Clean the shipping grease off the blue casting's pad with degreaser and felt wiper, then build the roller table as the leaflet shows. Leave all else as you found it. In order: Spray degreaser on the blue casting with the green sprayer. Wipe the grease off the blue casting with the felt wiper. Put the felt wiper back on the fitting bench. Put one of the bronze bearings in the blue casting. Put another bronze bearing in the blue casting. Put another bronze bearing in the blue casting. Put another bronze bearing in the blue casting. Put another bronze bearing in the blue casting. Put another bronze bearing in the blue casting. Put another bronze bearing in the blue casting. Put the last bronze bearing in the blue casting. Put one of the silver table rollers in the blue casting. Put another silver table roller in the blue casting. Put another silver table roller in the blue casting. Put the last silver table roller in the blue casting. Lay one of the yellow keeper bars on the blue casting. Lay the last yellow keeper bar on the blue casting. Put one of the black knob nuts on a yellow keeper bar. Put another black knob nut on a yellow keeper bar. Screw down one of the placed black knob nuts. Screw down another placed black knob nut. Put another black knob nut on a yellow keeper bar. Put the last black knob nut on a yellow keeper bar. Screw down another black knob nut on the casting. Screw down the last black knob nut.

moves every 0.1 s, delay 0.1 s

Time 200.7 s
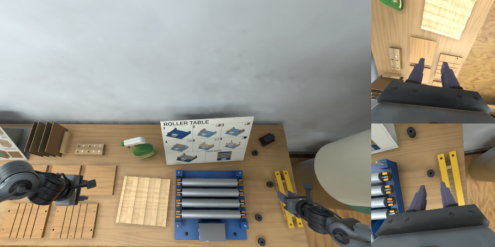C569 R614727252497592540600501506037e644590217 L403691253499600500501500400043e356576219 E500569

R521528495517498501500
R518526495515499500500
R513519496512499500500
R507512497508499501500
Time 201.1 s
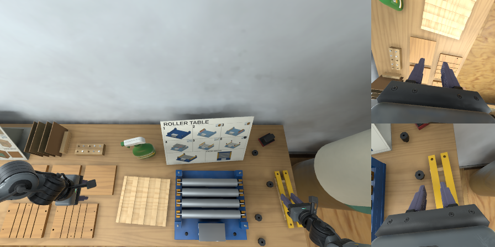C569 R623739250494579561600500509037e636611216 L403691253499600500501500400043e356576219 E500569

R504506499
R501502500
hold
hold
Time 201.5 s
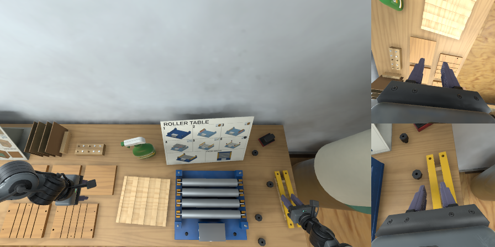C569 R624740250494577564600500509037e634613215 L403692253499600500501500400043e356576219 E500569

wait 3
R500508500
R501516500
R499519500
R500517501501500499500
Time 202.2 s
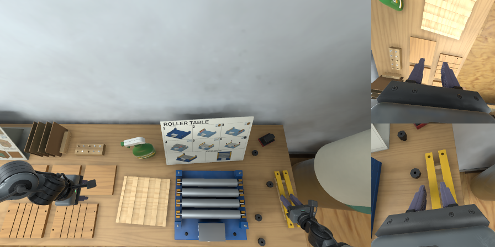C569 R625745250494577564600501509037e631619214 L403691253499600500501500400043e356576219 E500569

R500511500
hold
R501501500
R501500500499500500476
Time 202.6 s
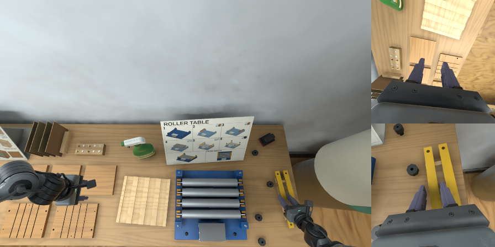C569 R624749250494576564600500510037e628622214 L403691253499600500501500400043e356576219 E500569

Re500500504
R500500501500500500500
R499501501
hold
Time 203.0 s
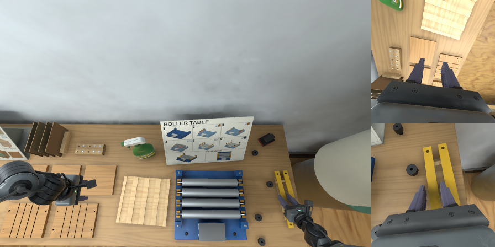C569 R624749250494577564600500510034e628622215 L403692253499600500501500400043e356576219 E500569

hold
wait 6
R501500500
hold
hold
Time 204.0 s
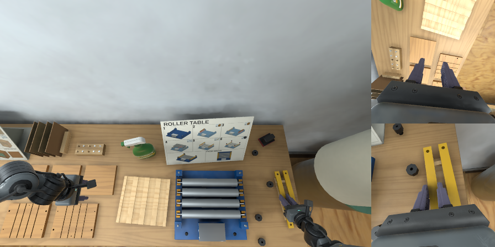C569 R625749250494577564600500510023e628622215 L403692253499600500501500400043e356576219 E500569

hold
R500491500
R500481500
R498468500
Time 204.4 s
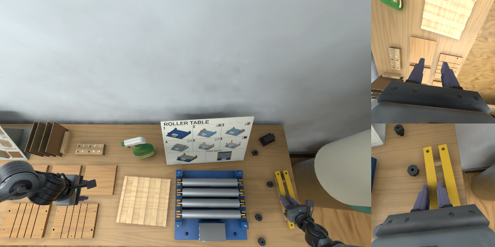C569 R625745249494577564600500509023e631618215 L403692253499600500501500400043e356576219 E500569

R489459500
R473466500
R457479501
R447490501501501501500
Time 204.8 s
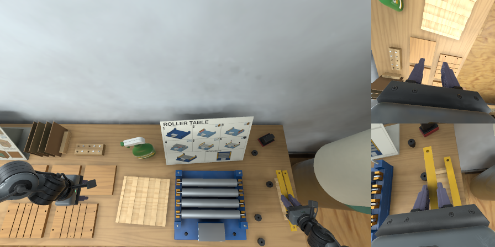C569 R614731249494577564600500509023e638607216 L403692253499600500501500400043e356576219 E500569

R446496501e491516506
R446499500500501500500
R446498501500501500500
R446498500
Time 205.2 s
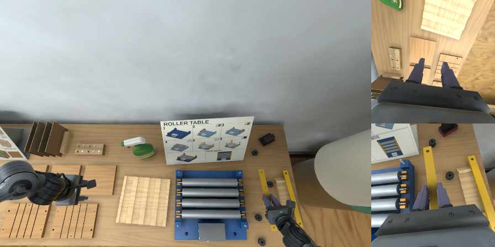C569 R590730250495577564600500507023e633615218 L403691253499600500501500400043e356576219 E500569

R446499500500501500500
R446498500e476528505
R447498500500501500500
R447498500
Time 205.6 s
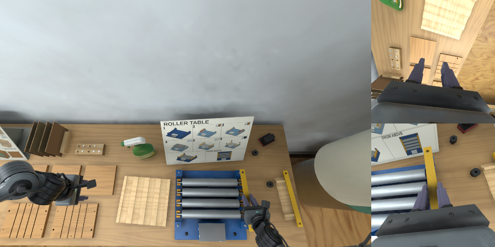C569 R566729249496577564600500506023e623627219 L403691253499600500501500400043e356576219 E500569

R446498500500501500500
R446498500501502501500
R447498501e461528501
R447498500500501500500e459526499
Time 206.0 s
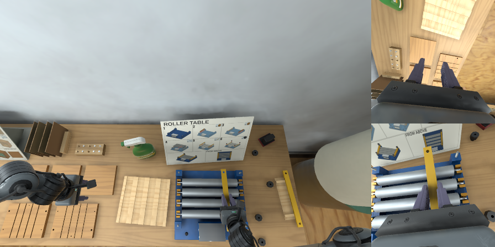C569 R545729249497576565600500504023e612637218 L403692253499600500501500400043e356576219 E500569

R446498501e458524488
R446498499500501500500e456521485
R447498499500501500500e454518484
R447498501500501500500e453515483
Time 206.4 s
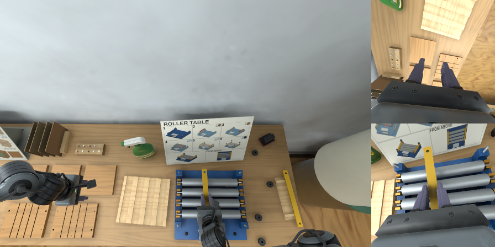C569 R521728249498576564600500503023e593647215 L403691253499600500501500400043e356576219 E500569

R447499500500501500500
R448500500500501500500
R453502501
R470508500
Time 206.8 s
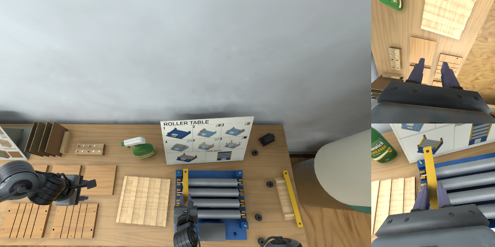C569 R496728249500576565600500501023e566653208 L403692253499600500501500400043e356576219 E500569

R487512499
R498509500
hold
R500500500
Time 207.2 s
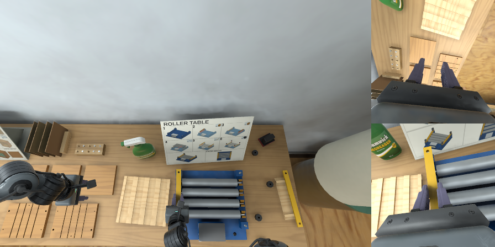C569 R492732249500576564600500501023e562653207 L403692253499600500501500400043e356576219 E500569

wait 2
R500500500500501500500
R499500501
R499501501
hold
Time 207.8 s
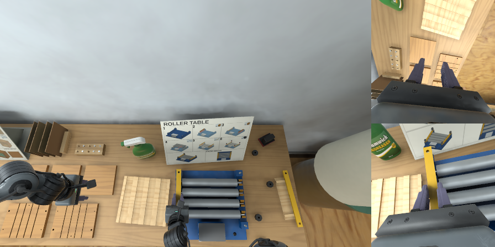C569 R492732249500577564600500500023e562653207 L403692253499600500501500400043e356576219 E500569

R500503500
R500505500
R500505499
R500505499
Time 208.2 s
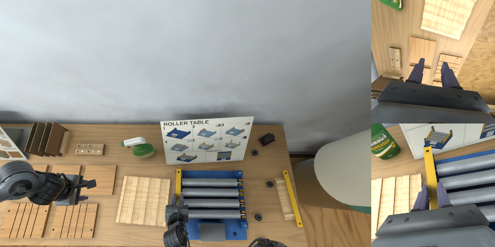C569 R492734249500576564600500500023e561653207 L403692253499600500501500400043e356576219 E500569

R500505500500500501500
R500505500
R501505500
R500505500
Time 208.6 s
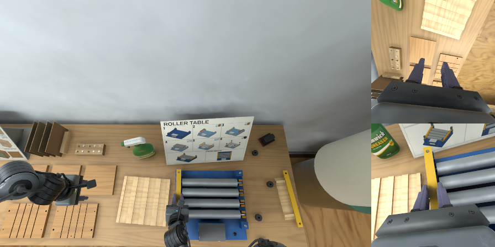C569 R492736249499576564600501500023e561653206 L403692253499600500501500400043e356576219 E500569

R499506500
R500506500
R500504500
R500502500
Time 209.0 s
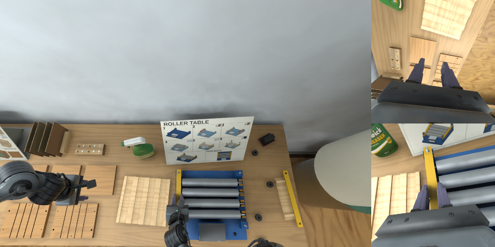C569 R492738249499576564600501500023e560653206 L403692253499600500501500400043e356576219 E500569

hold
hold
R500500500
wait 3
R500500500500500500510
R500500500500500500509
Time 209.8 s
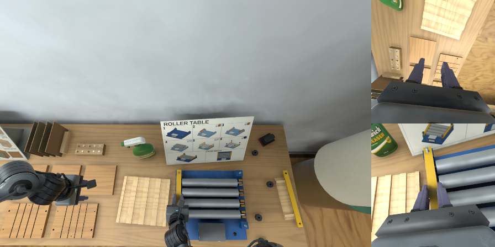C569 R492739249499576564600501500023e560653206 L403692253499600500501500400043e356576219 E500569

hold
hold
R500499499
R500494495
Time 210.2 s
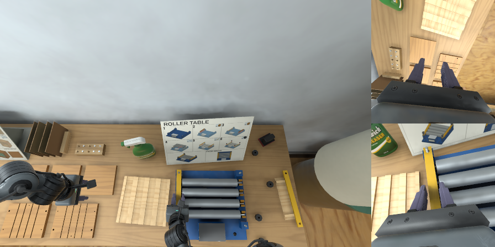C569 R492739249499576564600501500032e560653206 L403692253499600500501500400043e356576219 E500569

R501488491
R507477492
R516470495500500500503
R532479499
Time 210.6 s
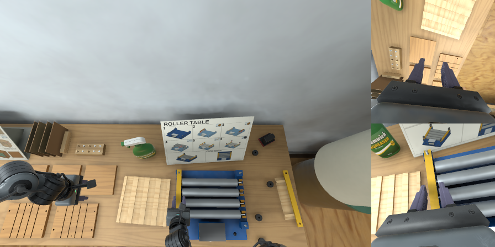C569 R494731246499577564600501500032e563653205 L403692253499600500501500400043e356576219 E500569

R546494501e546495496
R553502502501499500500e550491494
R552504501e550488499
R551505502500499500500e547486504
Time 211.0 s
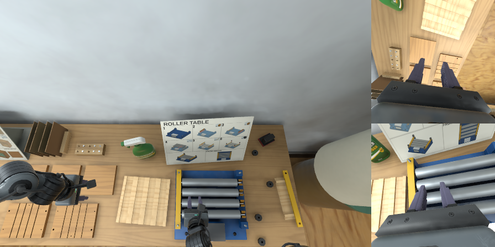C569 R514728246498576564600501501035e582651205 L403692253499600500501500400043e356576219 E500569

R551506502e545484505
R552505502500499500500e543481505
R552505501
R551505501500499500500
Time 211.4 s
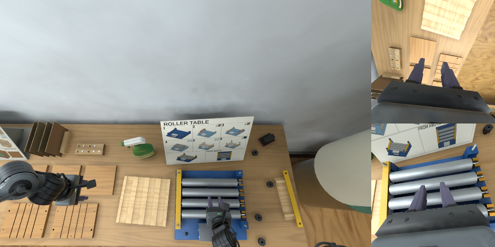C569 R537730247498577564600501502035e602644207 L403692253499600500501500400043e356576219 E500569

R551506501
R551506502500499500500
R552505502500498500500
R552505502
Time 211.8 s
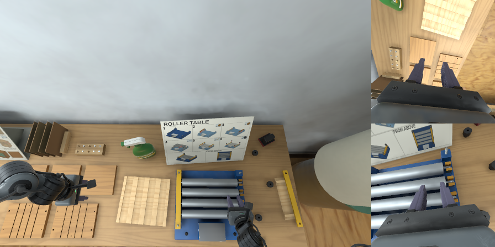C569 R562733248496577564600501504035e621630208 L403692253499600500501500400043e356576219 E500569

R551505501e522477505
R550505501500499500500
R551505501
R552505501500499499500
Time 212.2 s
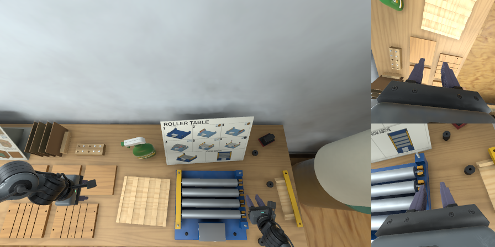C569 R585735249496576564600501506035e630620210 L403692253499600500501500400043e356576219 E500569

R551505501
R551505502500499500500
R551505502
R551505501500499500500
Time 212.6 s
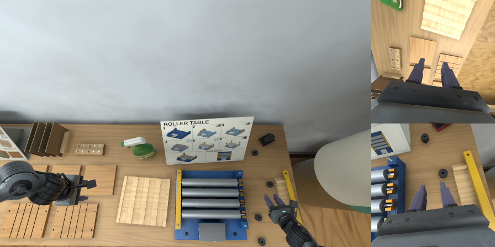C569 R608738250495576564600501507035e635614209 L403692253499600500501500400043e356576219 E500569

R551506501
R549505501500499500500
R546504501
R535503501499499499500
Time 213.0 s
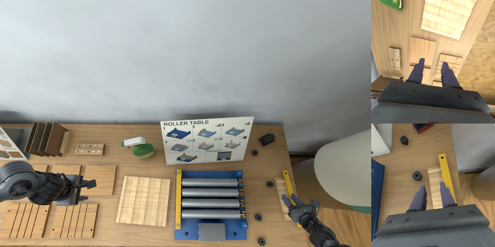C569 R627740250494576564600501509035e636612209 L403692253499600500501500400043e356576219 E500569

R522502501
R510501500500500500500
hold
hold
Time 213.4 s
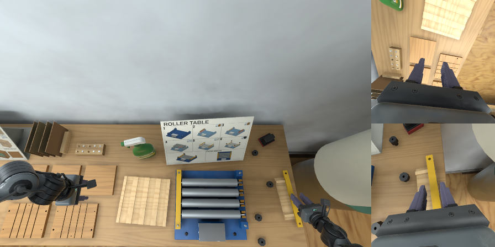C569 R636740251494577564600501509035e635612208 L403692253499600500501500400043e356576219 E500569

hold
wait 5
R500501501
hold
R499500500
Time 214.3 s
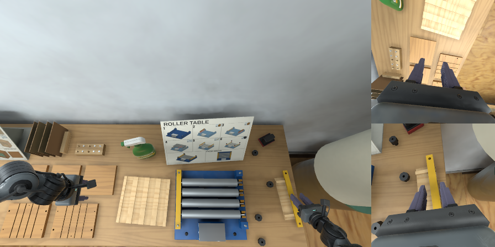C569 R636741251494577564600500509035e635613208 L403692253499600500501500400043e356576219 E500569

hold
hold
R500508500
R500516500
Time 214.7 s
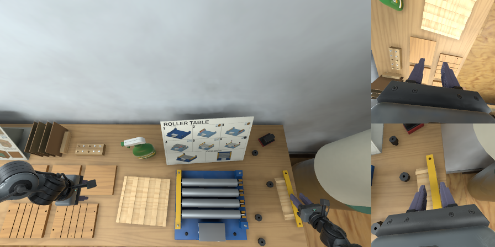C569 R636741251494577564600500509035e634614208 L403692253499600500501500400043e356576219 E500569

R498519500
R500517500
R500511500
R500505500
